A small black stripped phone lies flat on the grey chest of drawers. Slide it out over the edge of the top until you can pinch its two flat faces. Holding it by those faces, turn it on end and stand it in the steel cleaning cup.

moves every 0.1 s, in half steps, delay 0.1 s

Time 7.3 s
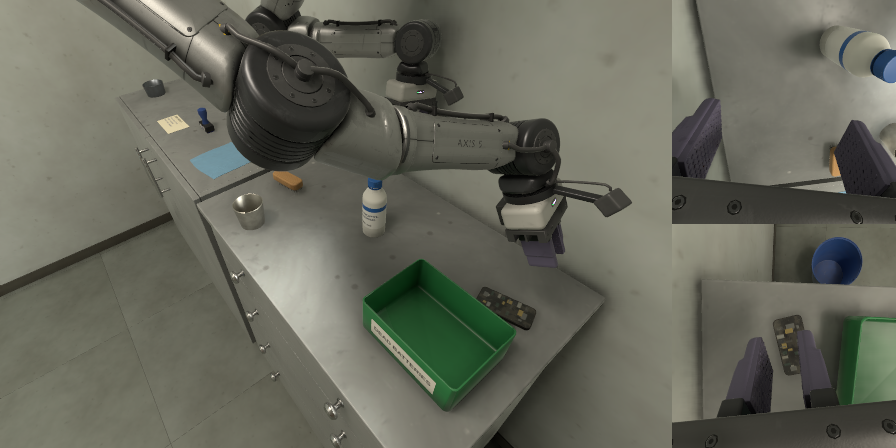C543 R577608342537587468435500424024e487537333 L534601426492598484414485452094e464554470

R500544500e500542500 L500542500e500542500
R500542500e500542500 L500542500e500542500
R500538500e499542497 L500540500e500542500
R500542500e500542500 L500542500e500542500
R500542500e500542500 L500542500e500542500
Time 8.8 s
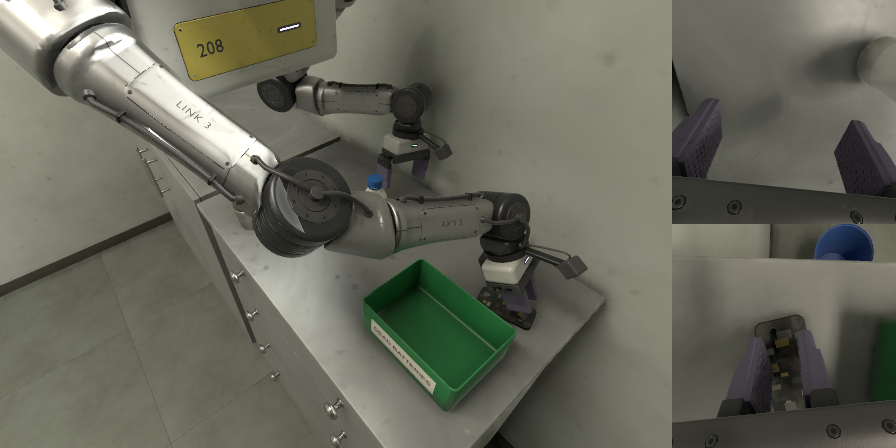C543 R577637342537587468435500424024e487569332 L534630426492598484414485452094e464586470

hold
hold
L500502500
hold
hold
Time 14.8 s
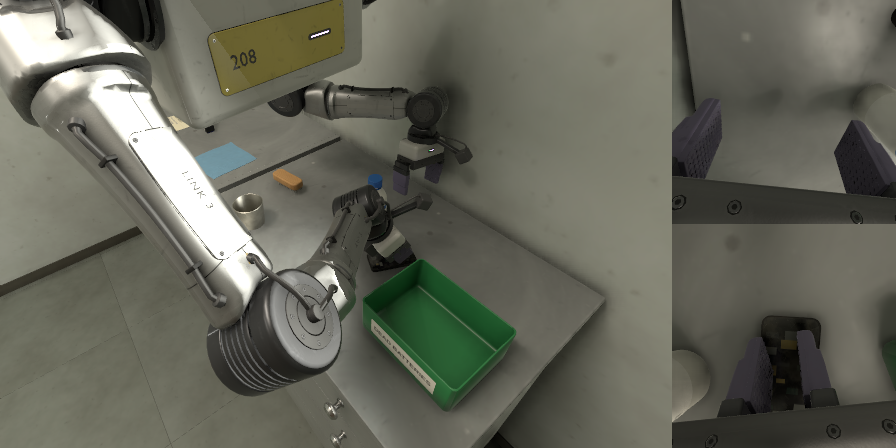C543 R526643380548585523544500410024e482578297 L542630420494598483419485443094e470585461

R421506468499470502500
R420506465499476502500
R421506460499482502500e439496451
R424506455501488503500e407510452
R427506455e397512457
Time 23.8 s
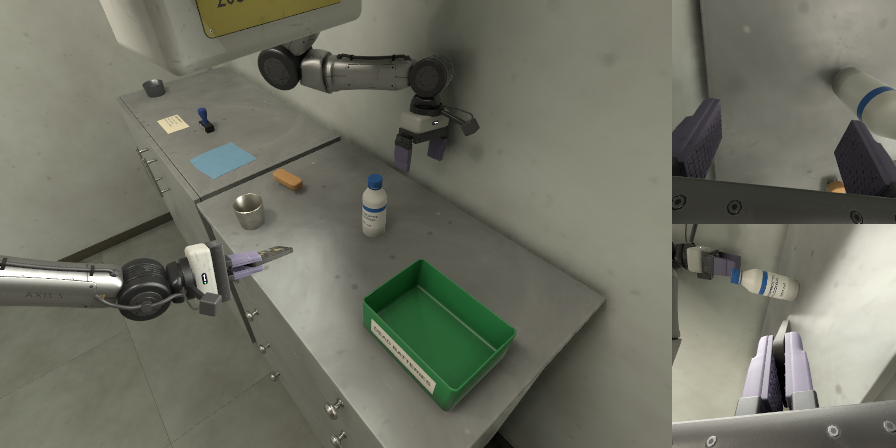C543 R461619358584524548507584446007e366554309 L542614420494598483419485443094e470569461

R492482535473476504500
R490482537472476503500
R492482538472476503500
R491484539472476503500
R493484541473476501500
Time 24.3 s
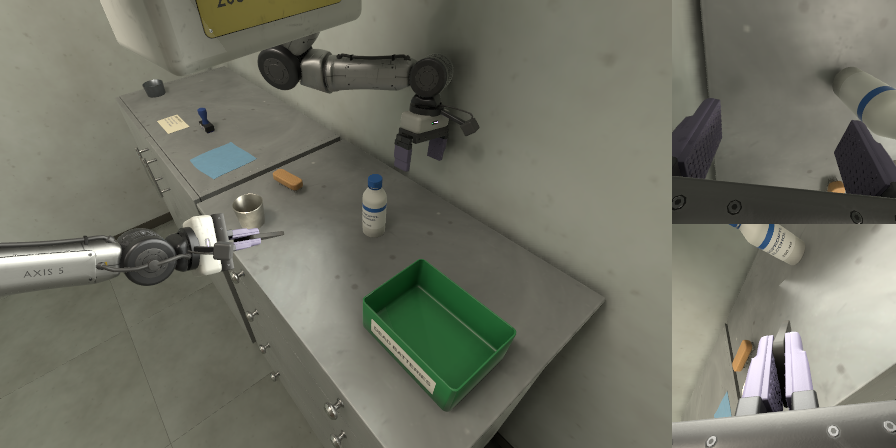C543 R458614368571541557519567428007e370552300 L542614420494598483419485443094e470569461

R492484542475476503500
R490486541473478504500e547520468
R489486543472478503500e543524482
R488488547472476503500e545532493
R488490547473476504500e546538503
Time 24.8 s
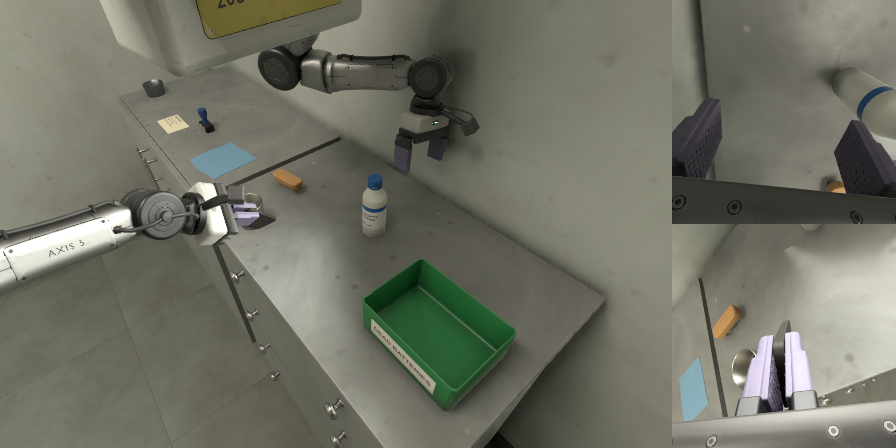C543 R455610379558558558534547419007e381556291 L542614420494598483419485443094e470569461

R488490547473476504500e542542513
R487490549472476503500e540544526
R486492551471476505500e538548537
R486494551473476504500
R486496551473476504500
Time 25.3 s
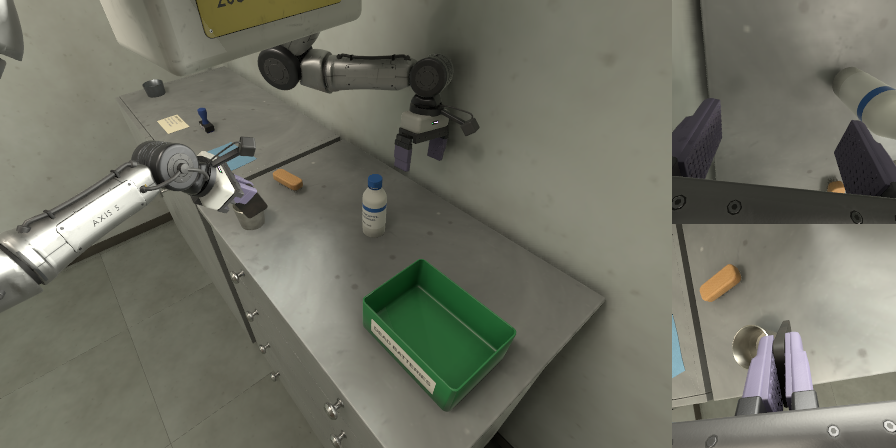C543 R452607392543574552552527419007e392568295 L542614420494598483419485443094e470569461

R485496550472478503500
R483498551472478503500
R483500551471476505500
R482504553472476503500
R481508552475478503500
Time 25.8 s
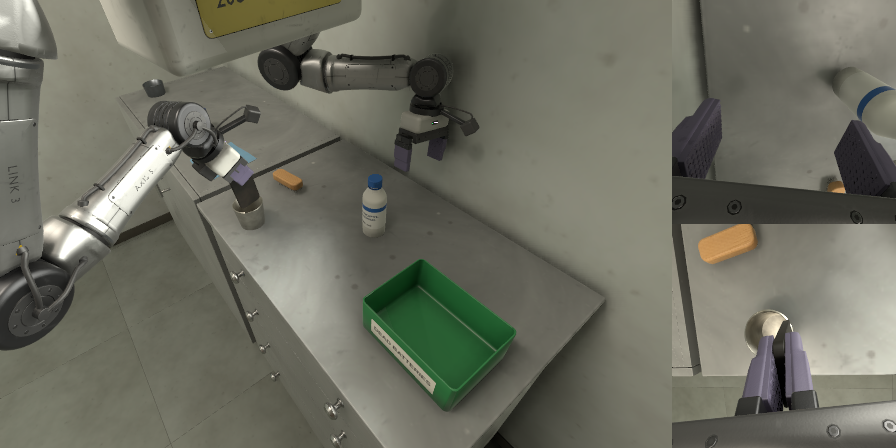C543 R448607406530587538569508428007e401580312 L542614420494598483419485443094e470569461

R483510541481484504500
R489512528486490503500
R494510513
hold
hold
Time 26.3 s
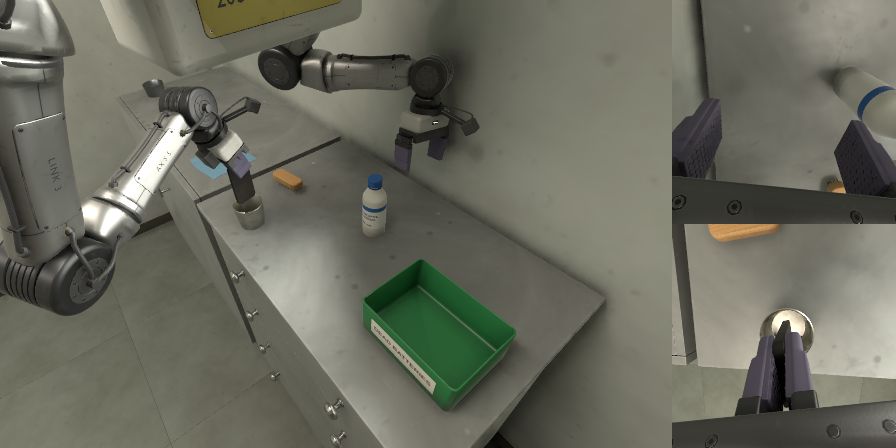C543 R444610414525592529576500435007e406585326 L542614421494598483419485443094e470569461

hold
R501510503
R498522506
R499540504
R499554502
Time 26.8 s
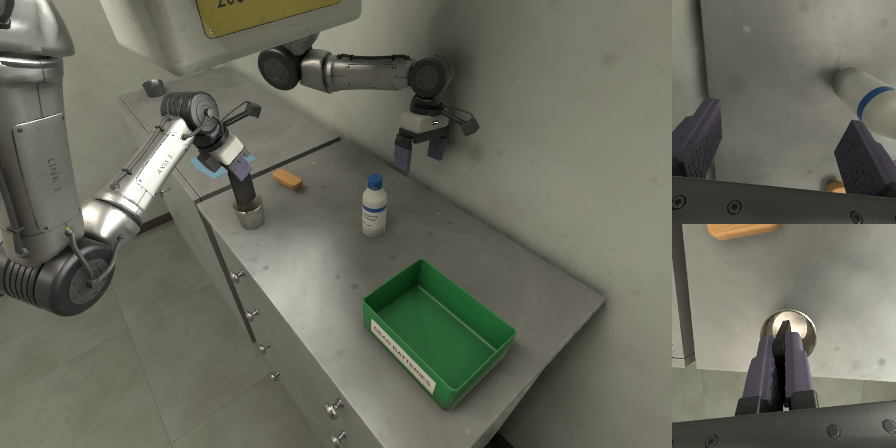C543 R444613415525592529576500435007e406585326 L542614420494598483419485443094e470569461

R499556497
R501550498
R500538500
R500528500
R500518500
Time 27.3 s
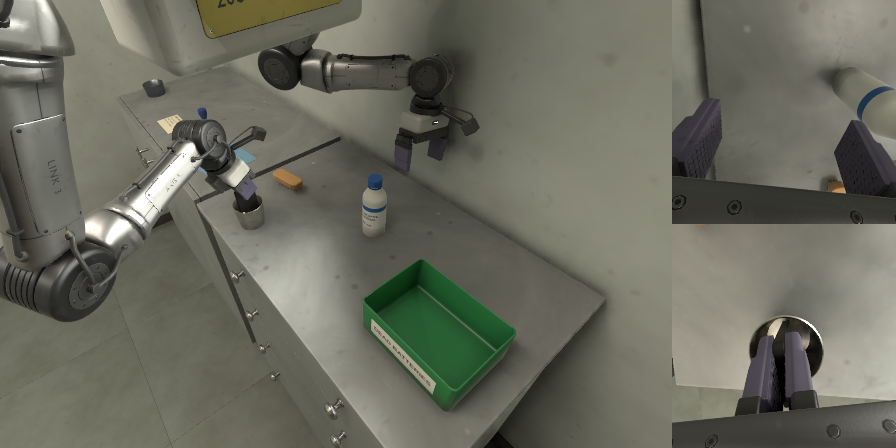C543 R444626415525592529576500435007e407585324 L542614420494598483419485443094e470569461

R500510500
hold
hold
R500504500500500500533
hold
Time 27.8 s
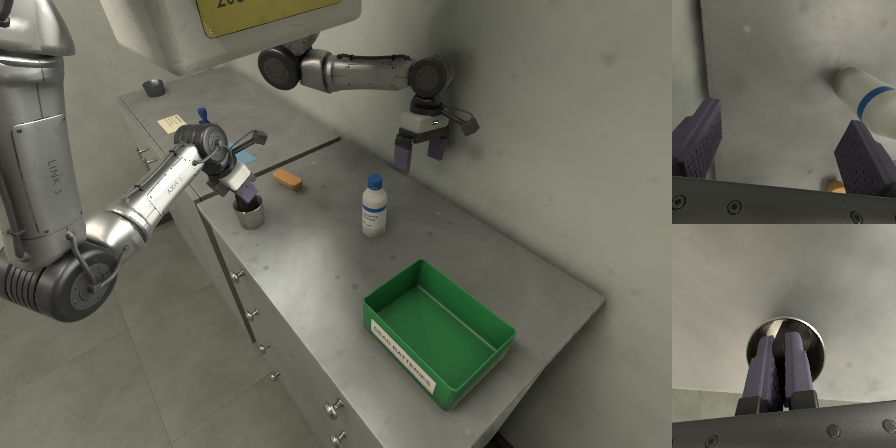C543 R444628415525592529576500435007e408586324 L542614420494598483419485443094e470569461

hold
hold
hold
hold
hold
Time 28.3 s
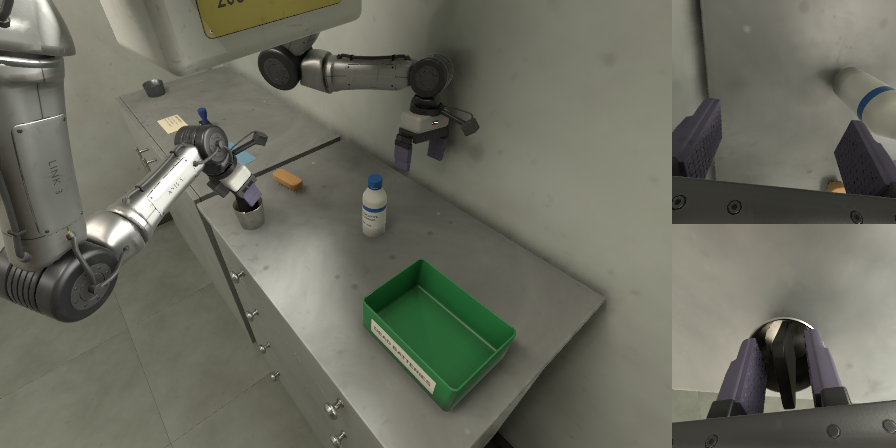C543 R444628415525592529576500435038e408586324 L542614420494598483419485443094e470569461

hold
R498492499
R498478499
R495458497
R493438493
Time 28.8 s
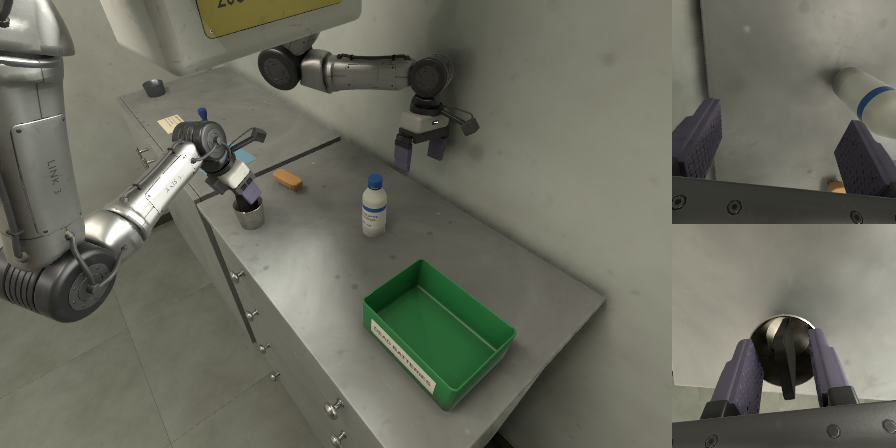C543 R444625415525592529576500435040e408585324 L542614420494598483419485443094e470569461

R489426488
R485424483e475492498
R485436483e477492499
R490454486e484494499
R494474491
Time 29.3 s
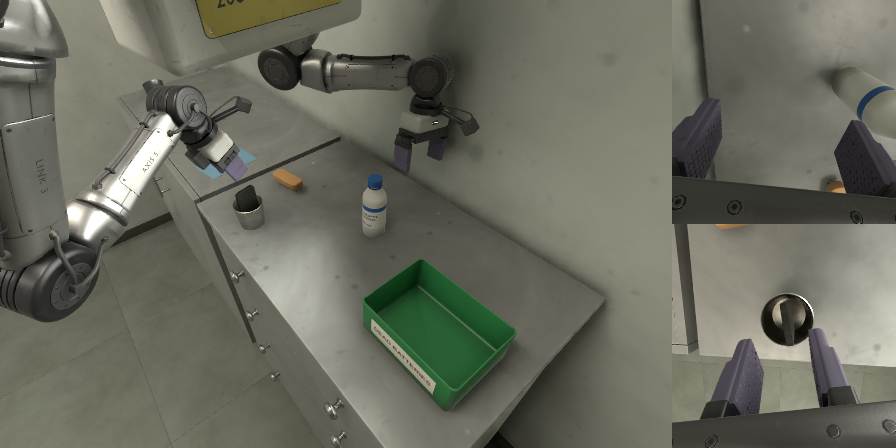C543 R441606411525592529576500435040e403584323 L541614420494598483419485443094e470569461

R497490498
hold
hold
hold
hold
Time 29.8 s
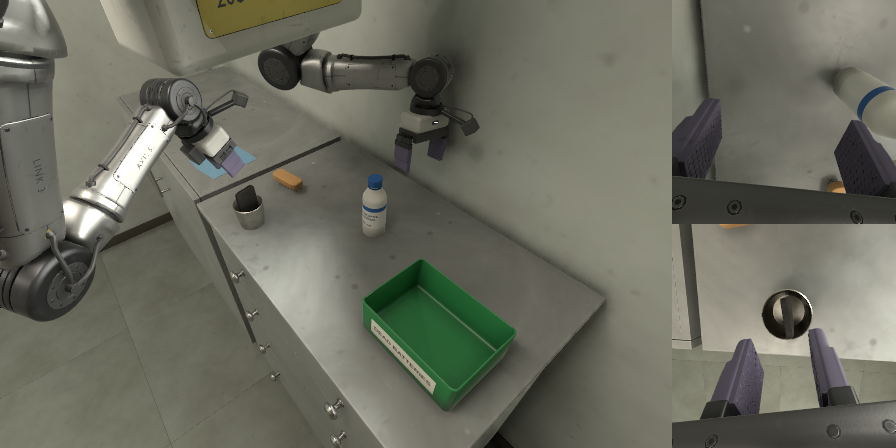C543 R440604410525592529576500435040e401583323 L542614420494598483419485443094e470569461

hold
hold
hold
hold
hold
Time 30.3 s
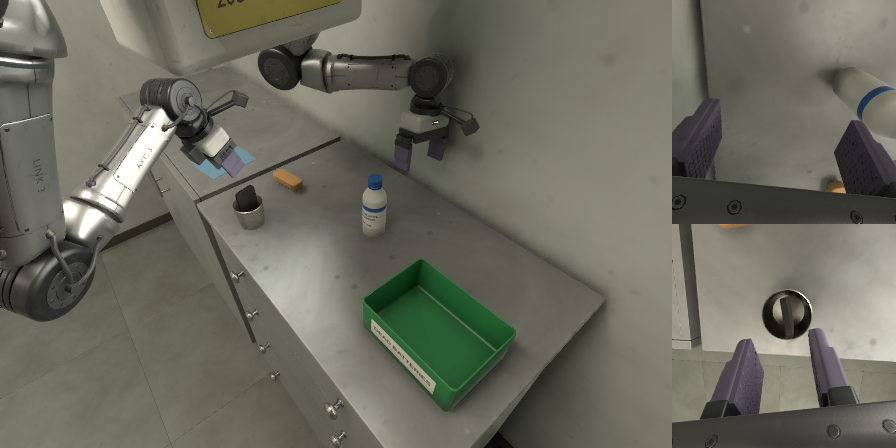C543 R440604410525592529576500435040e401583323 L542614420494598483419485443094e470569461

hold
hold
hold
hold
hold
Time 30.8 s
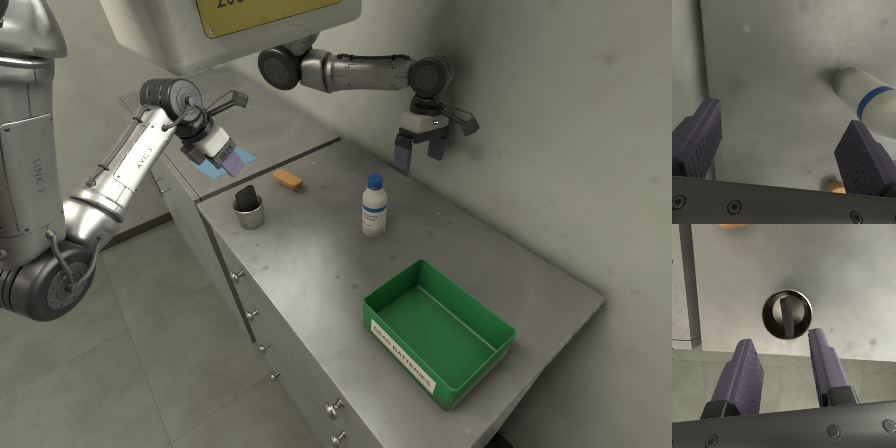C543 R440604410525592529576500435040e401583323 L542614420494598483419485443094e470569461

hold
hold
hold
hold
hold
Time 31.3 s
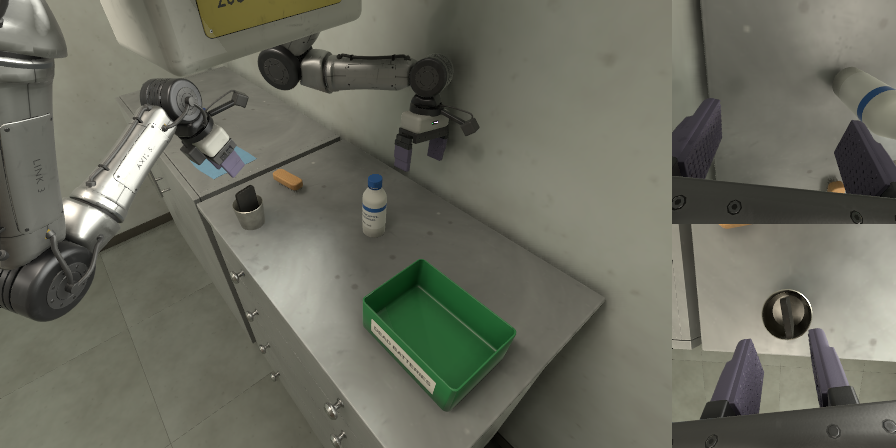C543 R440604410525592529576500435040e401583323 L542614420494598483419485443094e470569461

done
